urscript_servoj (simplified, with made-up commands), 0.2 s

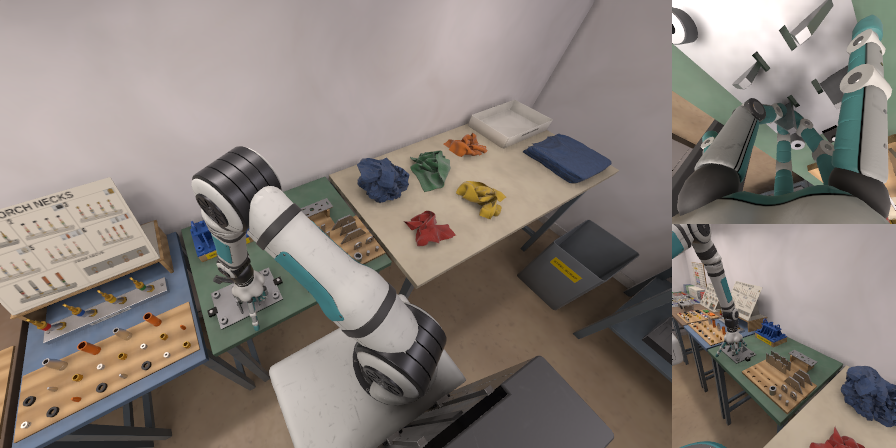R joints -27 51 110 -4 19 121, 478 208 828, 0 -3 -100, 0 -100 3, 2, tips 0 -8 145, 100 -32 140, 5 7 147, -6 8 147, -100 -32 140. Torso joints 793. Base. Camera 8 152 1733, 54 -30 -79, -48 -88 0
servoj([-0.4718, 0.8979, 1.9147, -0.0710, 0.3375, 2.1131])
rq_move(252)
set_thumb([0.000, -0.008, 0.145])
set_index([0.100, -0.032, 0.140])
set_middle([0.005, 0.007, 0.147])
set_ring([-0.006, 0.008, 0.147])
set_little([-0.100, -0.032, 0.140])
set_torso([0.793])
set_base([0.000, 0.000, 0.0000])

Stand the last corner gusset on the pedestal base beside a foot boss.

servoj([-0.4715, 0.8995, 1.9133, -0.0706, 0.3367, 2.1123])
rq_move(255)
set_thumb([0.000, -0.003, 0.141])
set_index([0.100, -0.032, 0.141])
set_middle([0.001, 0.001, 0.143])
set_ring([-0.002, 0.003, 0.144])
set_little([-0.100, -0.032, 0.141])
set_base([0.000, 0.000, -0.0001])
